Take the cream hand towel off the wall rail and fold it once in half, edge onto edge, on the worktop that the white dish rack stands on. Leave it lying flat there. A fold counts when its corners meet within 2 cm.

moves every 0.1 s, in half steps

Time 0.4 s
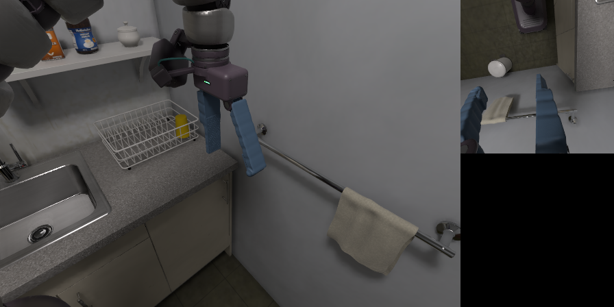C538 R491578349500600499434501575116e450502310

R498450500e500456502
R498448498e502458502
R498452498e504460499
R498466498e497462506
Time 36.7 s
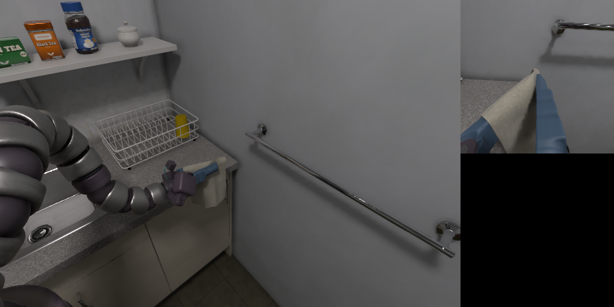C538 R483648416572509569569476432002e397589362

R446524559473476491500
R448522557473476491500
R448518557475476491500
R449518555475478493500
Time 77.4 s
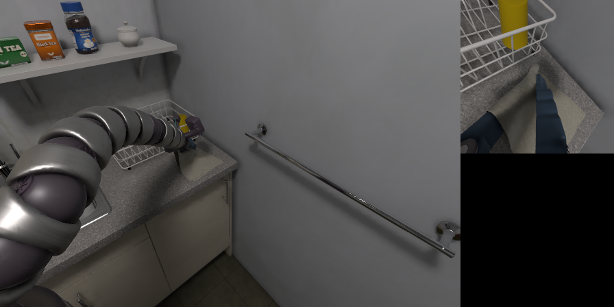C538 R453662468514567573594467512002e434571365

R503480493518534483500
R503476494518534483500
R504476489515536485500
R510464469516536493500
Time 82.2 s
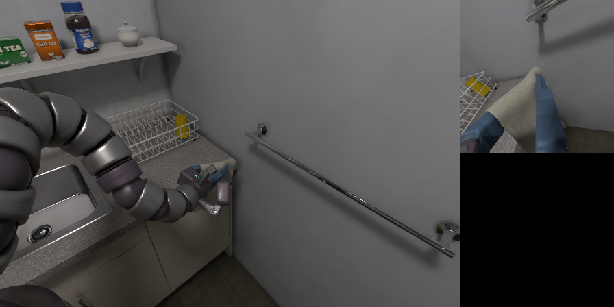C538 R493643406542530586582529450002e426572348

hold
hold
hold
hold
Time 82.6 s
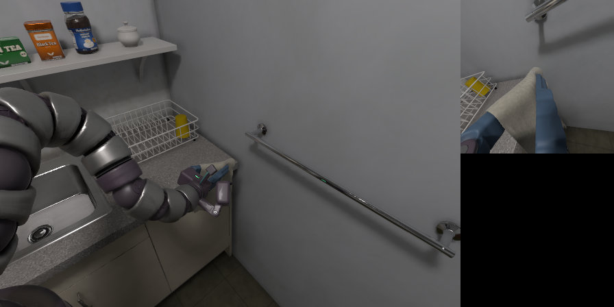C538 R493643406542530586582529450002e426572348

hold
hold
hold
hold
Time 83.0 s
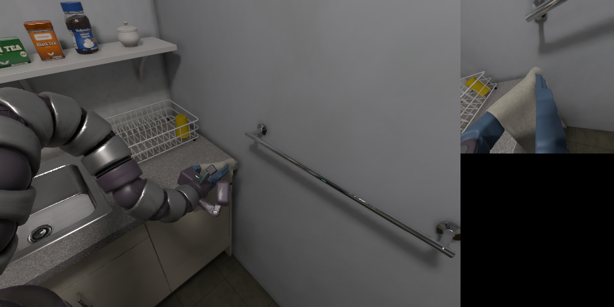C538 R493643406542530586582529450002e426572348

hold
hold
hold
R490500508
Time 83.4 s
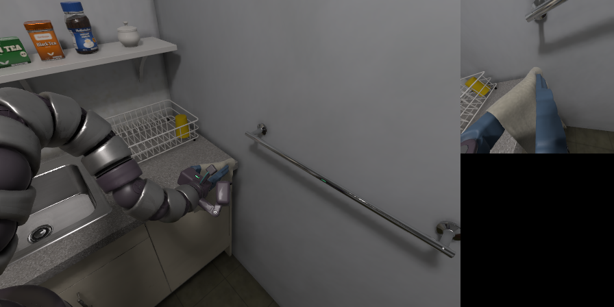C538 R493643407542530586582529450002e426572348

R480506519500498498500
R470510529498498498500e453528511
R465514534498498498500e448528515
R460514537499498496500e462518515
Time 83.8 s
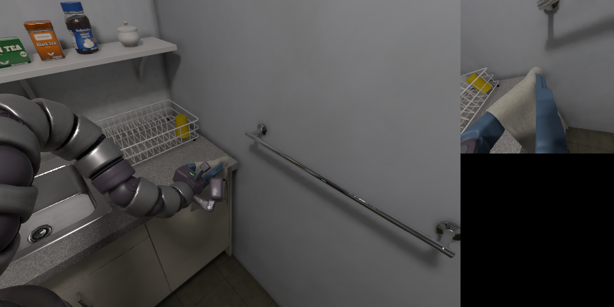C538 R486646414541530586583527451002e419576351

R460516541499498496500
R463512542497498493500
R467510543496498491500
R469510545493500482500
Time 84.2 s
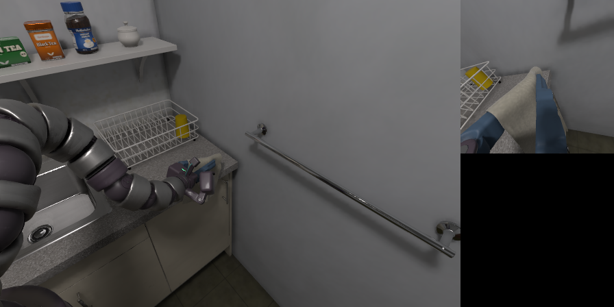C538 R479650423542529586585520452002e411579354

R470506549492502476500
R467510553491504474500e469506525
R467512553489504471500e482500531
R468512551487502473500
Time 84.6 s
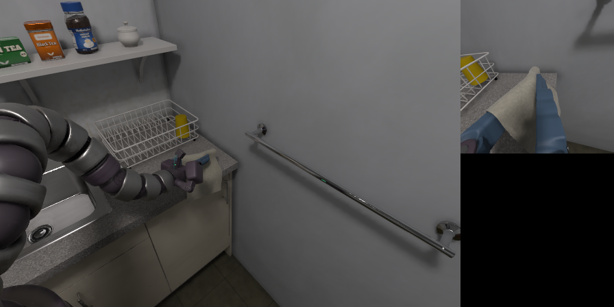C538 R472653435551525582585499448002e403582359

R468508549487498473500
R469508545483494474500
R469512547478488475500
R467512547476486475500
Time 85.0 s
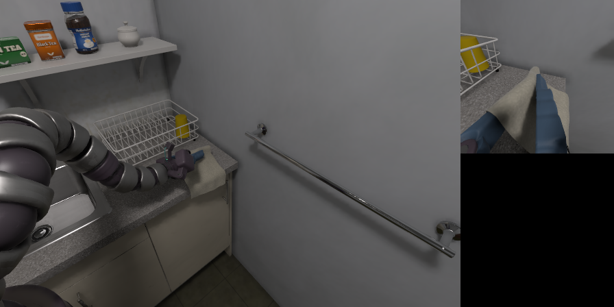C538 R465656446552526581585475453002e401584362

R464512548476486475500
R465512546476486475500
R465508546476486475500
R467508547477486473500
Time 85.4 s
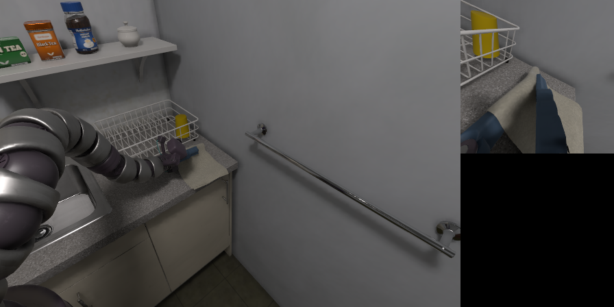C538 R457659457551530581581451467002e402583367

R465512544477486473500
R468512541480488478500
R471508535481488480500
R479504526487490485500
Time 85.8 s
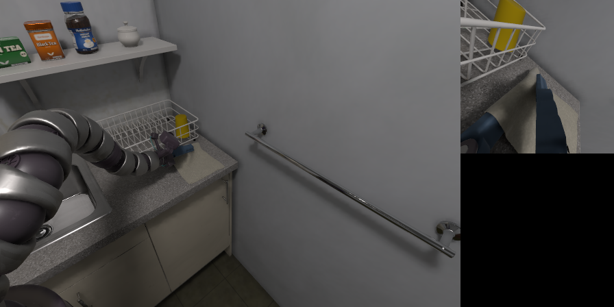C538 R451662466550534580573434482002e402584373

R486500518492494490500
R495498507495496495500
R500496498498498498500
R501496496
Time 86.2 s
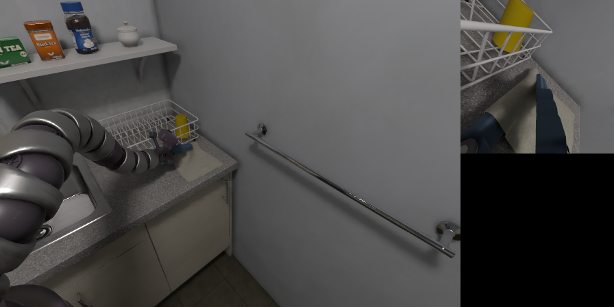C538 R450663468549534580571431485002e402584374

hold
hold
hold
R501496496495494505500
R501496496490488510500
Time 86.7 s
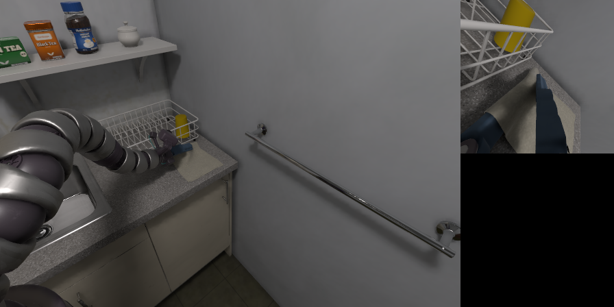C538 R450663468548536580572432487002e403584374

R503496496485484515500
R500496498482480517500
R500498498480478519500
R501502496478476520500e576468476
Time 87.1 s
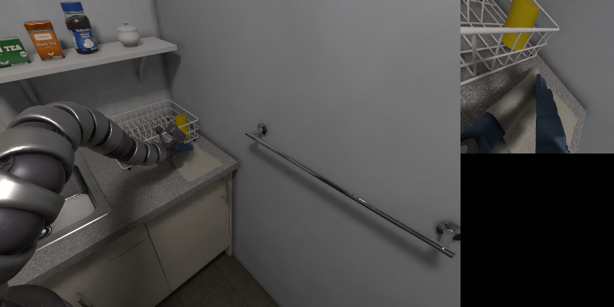C538 R450663468533550580580440504002e412576370

R501500496480478521500
R505502495482482517500
R501506494485482515500
R499504496484480519500
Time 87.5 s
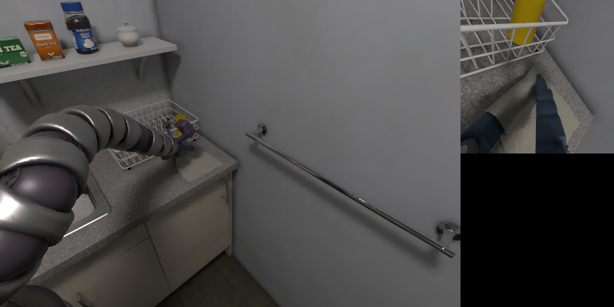C538 R450665467518563575585451521002e427573365

R496498499482476521500
R498494500481474523500e625532483
R500496498481476525500e610530501
R500498498483476527500e593532512
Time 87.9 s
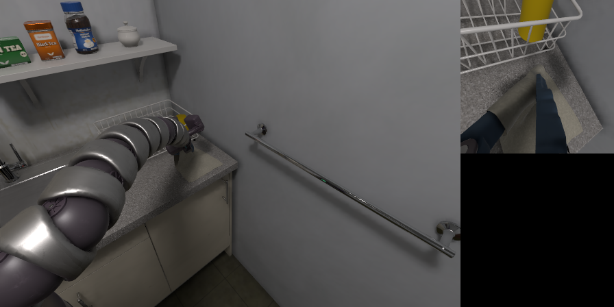C538 R450665467497575566586468540002e448577362

R500498498481478525500
R498496502483478523500
R498498502484480521500
R500498502486484518500
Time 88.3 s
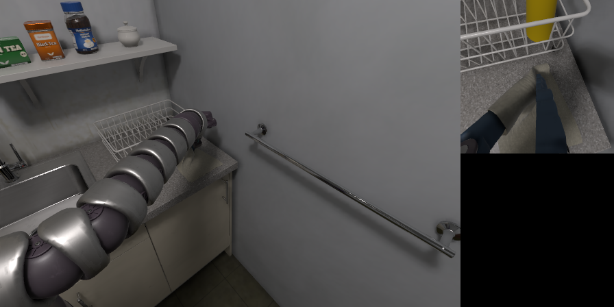C538 R451665467474581553582489556002e461587368

R500500498489488512500e511540539
R501504494493494507500
hold
hold
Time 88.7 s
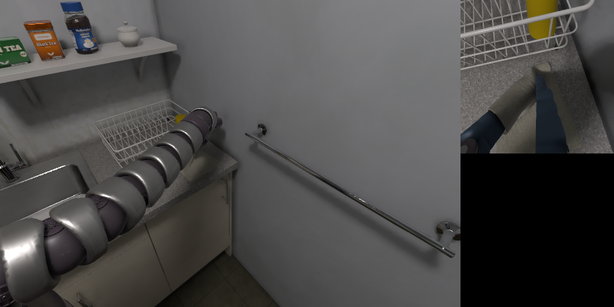C538 R452667467467582547579497561002e463593373

R496496497
hold
R499496496
hold
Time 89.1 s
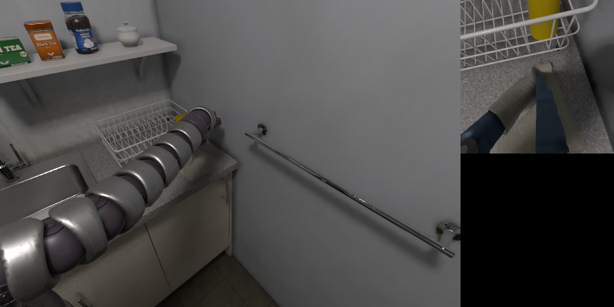C538 R451667467467582547579497561002e462592373

R499496496e499502504
R498500498e499496504
R498502498e497494506
R502500498e499494506
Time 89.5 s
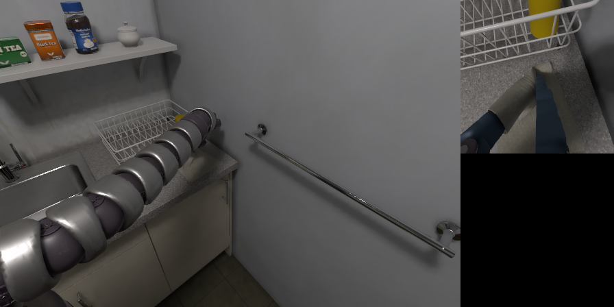C538 R450668467467582547579498561002e462591374

R502502498e495496507
R498508498e497498506
R500500498e495494507
R499506496e495502505
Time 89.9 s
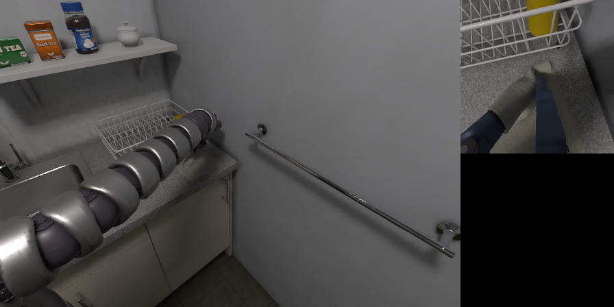C538 R451670467467582547579497561002e461589375

R499502496
R499508496
R499510496500500500512
R500496498
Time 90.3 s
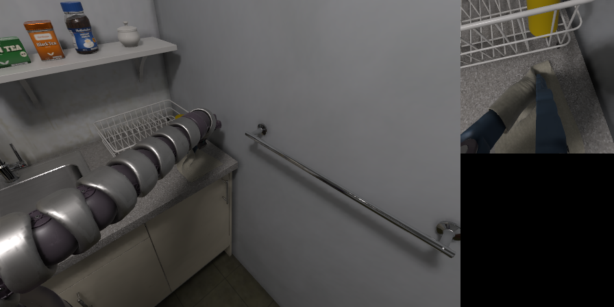C538 R451670467467582547579497561004e461589375

R499496496
hold
hold
hold
hold
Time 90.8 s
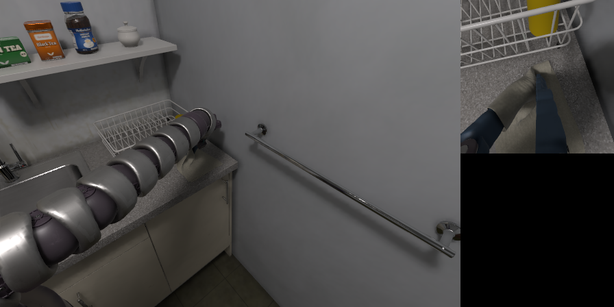C538 R451670467467582547579497561014e461589375

R501498496500500500520
hold
Re499498504
hold
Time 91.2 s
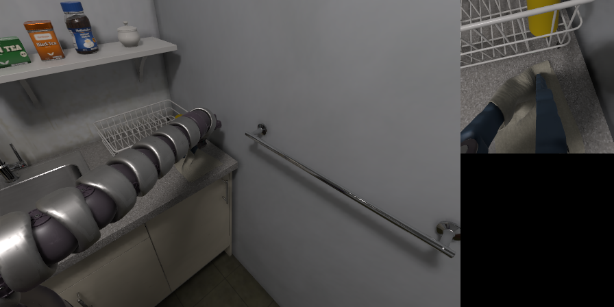C538 R451670467467582547579497561034e461588375

R499498496500500500525
hold
hold
hold
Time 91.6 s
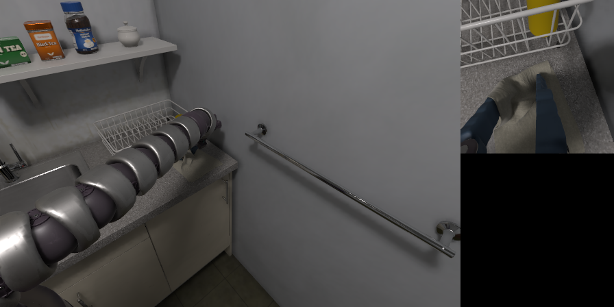C538 R451670467467582547579497561059e461588375

R498498498500500500530
hold
hold
hold
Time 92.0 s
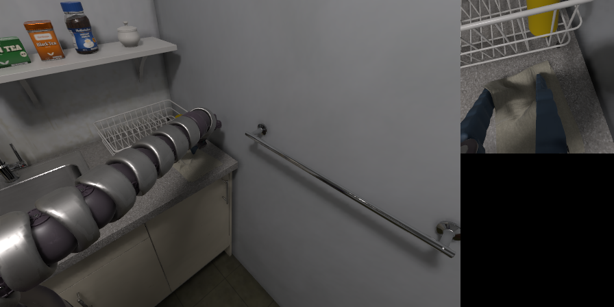C538 R451670467467582547579497561089e461588375

R499498496500500500527
hold
hold
hold
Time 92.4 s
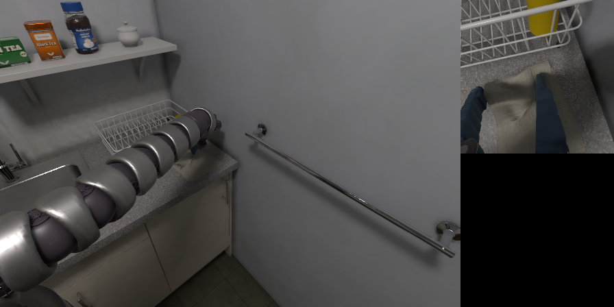C538 R451670467467582547579497561116e461588375

hold
hold
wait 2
R497488495
R496476489
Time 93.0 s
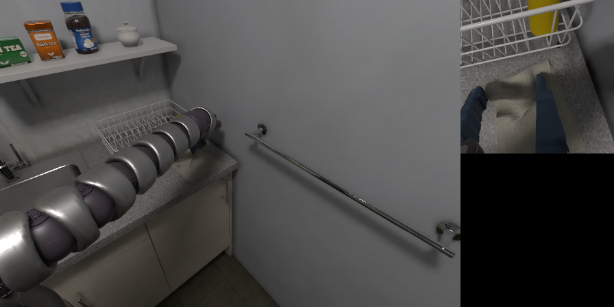C538 R450669466467582546579497561116e461587375

R500462480
R508452471
R508450459e508432479
R513442456e506426477
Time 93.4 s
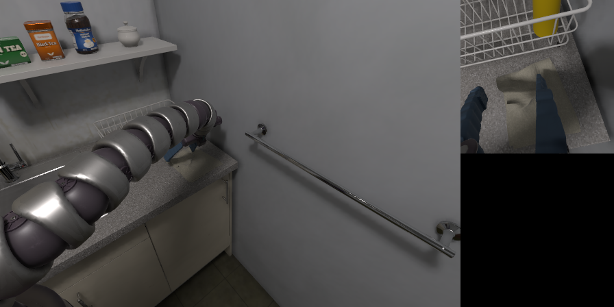C538 R452660460467582547579497561116e462573371

R515434452
R518430450
R519432453
R516440460
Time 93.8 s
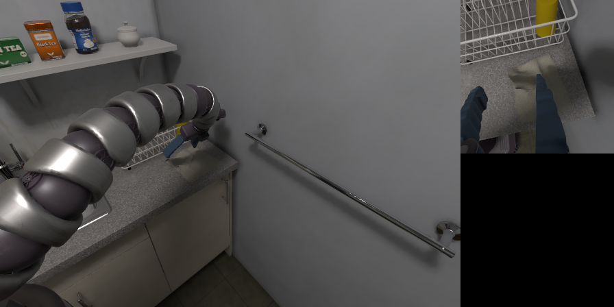C538 R457647450468582547580496560116e463557364

R512454472
R506470481
R504482491
hold
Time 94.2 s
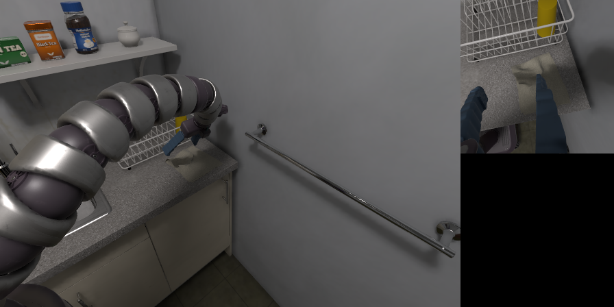C538 R458642447467582547579497561116e463551360

hold
hold
R489504496
R475516493
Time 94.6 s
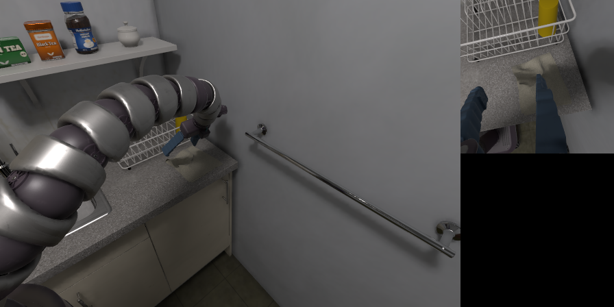C538 R457644447467582546579497561116e463551361

R455530491
R439544488
R429552486
R437548490
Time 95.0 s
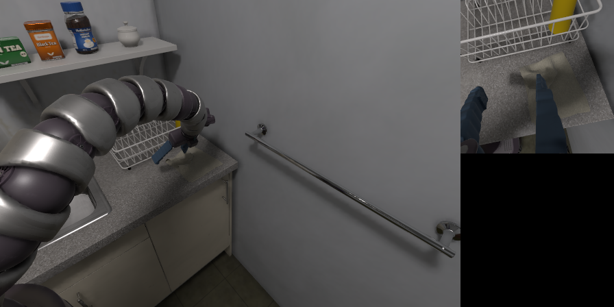C538 R444653445467582547579497561116e454552363

R447544492
R465532499
R477530504500500500500
R482528507
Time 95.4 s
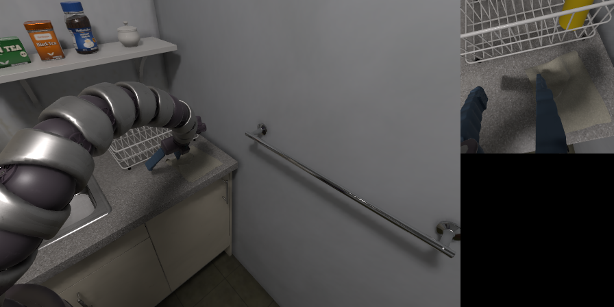C538 R436662446467582547579497561116e448557365

R486522510
R488516512
R489510512
R488506512
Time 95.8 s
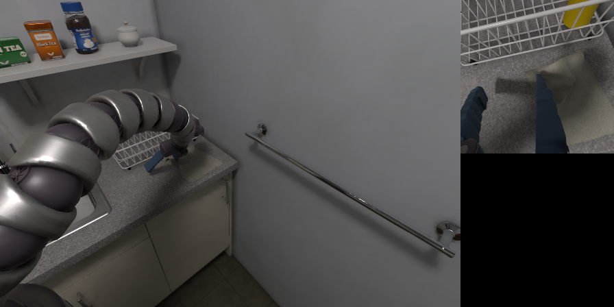C538 R434666449467582546579497561116e448562367

R485504513
R485506513
R488506512
R488504512
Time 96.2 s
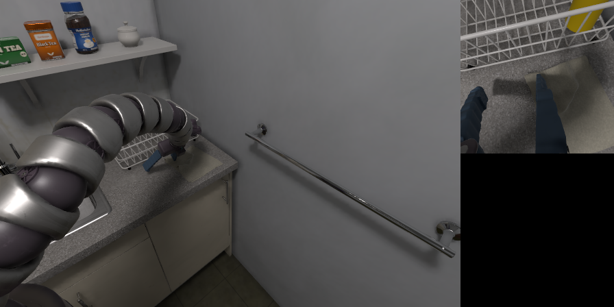C538 R430668452467582546579497561116e446565370

R486502511
R484500511
R486498511
R486498511
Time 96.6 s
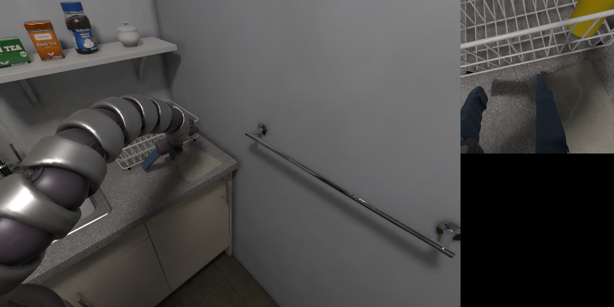C538 R427669455467582546579497561116e445567371

R493496507
R496496501
hold
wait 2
R496496501
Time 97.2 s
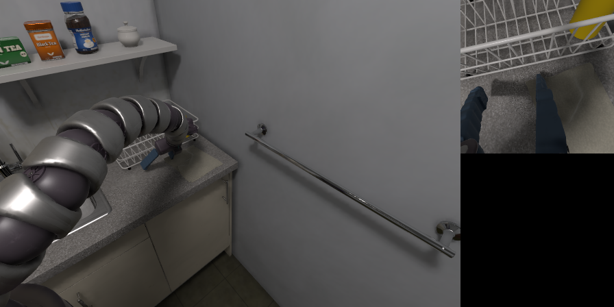C538 R427669456467582547579497561116e444567372

R491496506
R488498508e492504511
R489498506e491502513
hold
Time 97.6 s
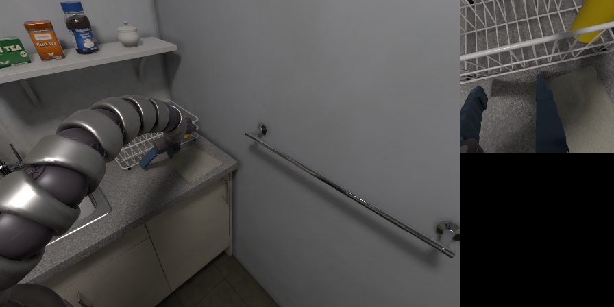C538 R425669458467582547579497561116e443568374

R498496500
hold
R498496498
hold
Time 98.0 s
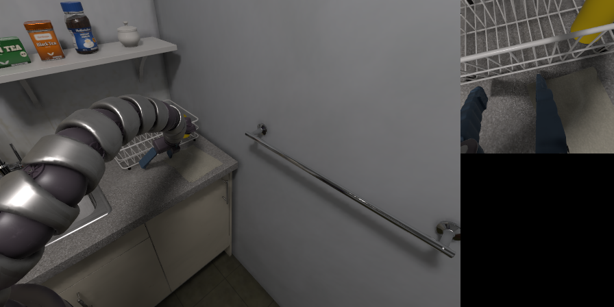C538 R424669458467582547579497561116e442568374

hold
hold
R501484496
R501470496
R503458493
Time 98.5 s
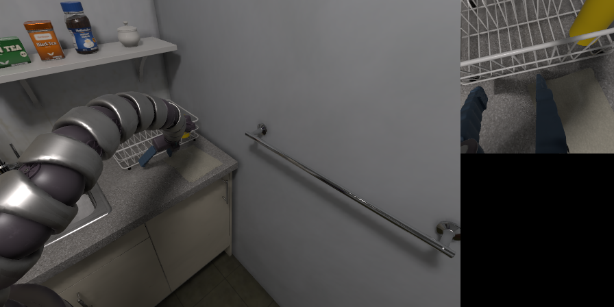C538 R424666458467582547579497561116e442566374

R506452489
R516448479
R527448464
R541448447
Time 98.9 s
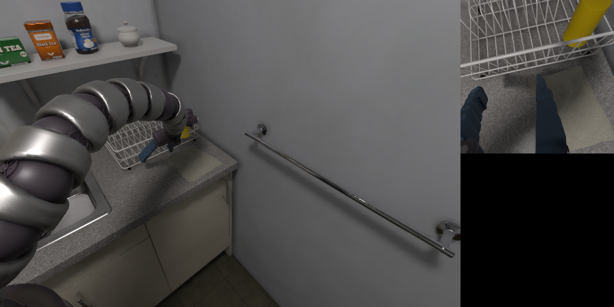C538 R429656453467582547579496561116e442556370

R546444440
R549444436
R549444436
R544450443
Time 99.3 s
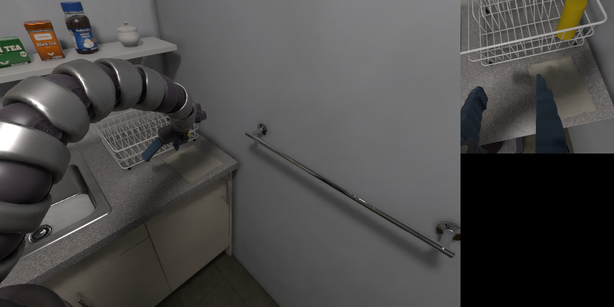C538 R440644440467582548579496561116e446544361

R538456448
R526466462
R517476475
R509488485
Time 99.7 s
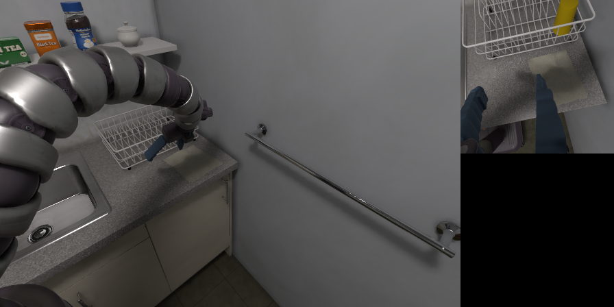C538 R445638434467582547579497561116e449537355

hold
R500496498
hold
hold
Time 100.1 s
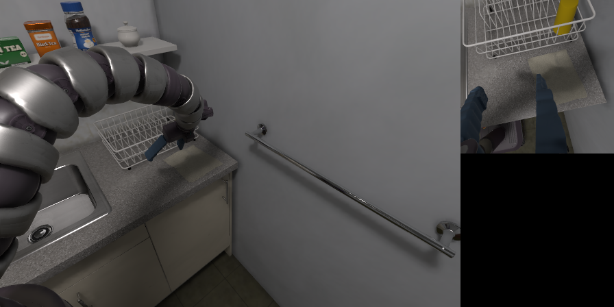C538 R446638434467582546579497561116e449537355

hold
hold
hold
hold
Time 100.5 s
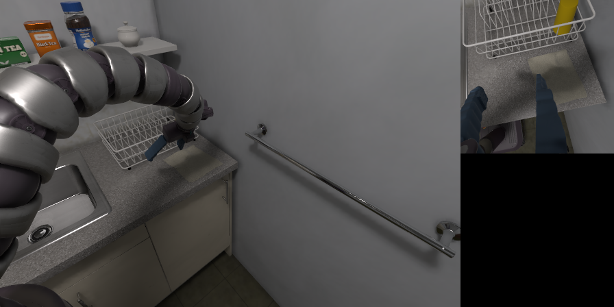C538 R446638434467582546579497561116e449537355

hold
hold
hold
hold
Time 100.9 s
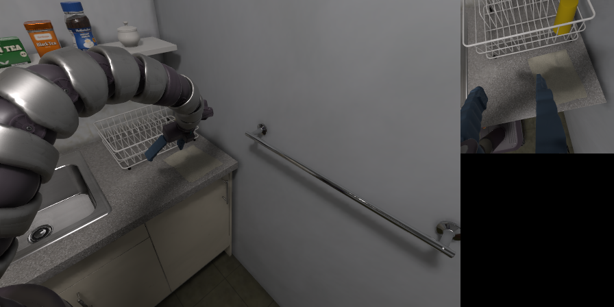C538 R446638434467582546579497561116e449537355

done
